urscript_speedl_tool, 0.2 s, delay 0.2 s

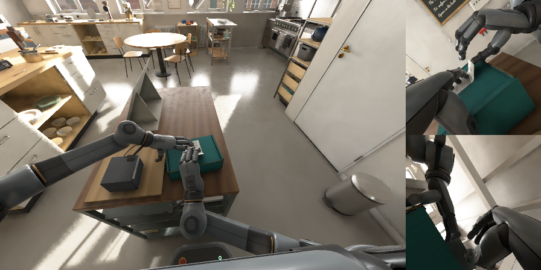R -40 437 307, 15 29 95, -26 -91 32, 18, tips 16 30 124, 25 64 125, 6 64 124, -14 64 121. L -122 507 351, 26 96 4, -95 26 -16, 96, tips 17 37 106, 32 -130 106, 6 -133 106, -20 -129 105. Base. Camera 1414, 0 72 69, 100 0 0

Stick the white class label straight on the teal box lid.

speedl(in_tool([0.000, 0.000, 0.000, 0.00, 0.00, 0.00]), a=5) # right
rq_move(206) # right
set_thumb([0.000, 0.000, 0.000]) # right
set_index([0.000, 0.000, 0.000]) # right
set_middle([0.000, 0.000, 0.000]) # right
set_ring([0.000, 0.000, 0.000]) # right
speedl(in_tool([0.000, 0.000, 0.000, 0.00, 0.00, 0.00]), a=5) # left
rq_move(0) # left
set_thumb([0.000, 0.000, 0.000]) # left
set_index([0.000, 0.000, 0.000]) # left
set_middle([0.000, 0.009, 0.005]) # left
set_ring([-0.002, -0.007, -0.004]) # left
set_base([0.000, 0.000, 0.00])
